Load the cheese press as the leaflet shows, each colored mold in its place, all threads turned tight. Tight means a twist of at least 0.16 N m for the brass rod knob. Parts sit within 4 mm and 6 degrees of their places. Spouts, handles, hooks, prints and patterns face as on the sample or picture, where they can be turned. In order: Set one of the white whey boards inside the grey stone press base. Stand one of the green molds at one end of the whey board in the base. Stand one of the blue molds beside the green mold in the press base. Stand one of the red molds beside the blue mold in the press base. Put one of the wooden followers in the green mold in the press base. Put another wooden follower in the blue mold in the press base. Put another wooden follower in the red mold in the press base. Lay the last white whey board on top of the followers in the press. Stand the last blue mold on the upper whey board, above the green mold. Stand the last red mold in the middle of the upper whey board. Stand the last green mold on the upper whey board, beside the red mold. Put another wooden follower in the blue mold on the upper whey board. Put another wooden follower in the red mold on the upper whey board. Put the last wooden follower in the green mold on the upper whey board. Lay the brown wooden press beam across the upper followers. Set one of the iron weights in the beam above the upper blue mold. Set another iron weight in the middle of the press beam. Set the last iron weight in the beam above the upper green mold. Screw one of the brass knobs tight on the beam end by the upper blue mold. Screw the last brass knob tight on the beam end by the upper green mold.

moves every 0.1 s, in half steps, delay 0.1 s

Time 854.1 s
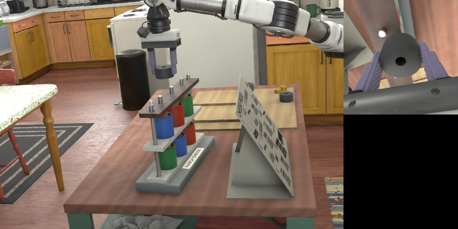C518 R486586613501600501406501534054e573548600

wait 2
B500502500
B499508500
B499517500
B498526500
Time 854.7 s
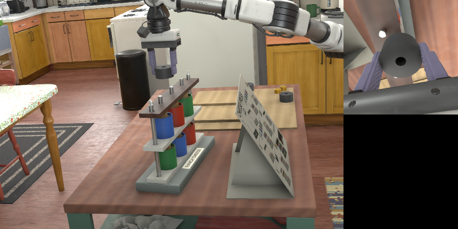C518 R486586613501600501406501534054e572548599

B498534500
B497538500
B497539500
B497538500
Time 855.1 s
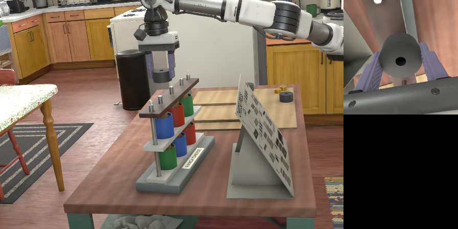C518 R484586600501600501406501534054e571548587

B497535500
B498529500
B499521500
B499511500
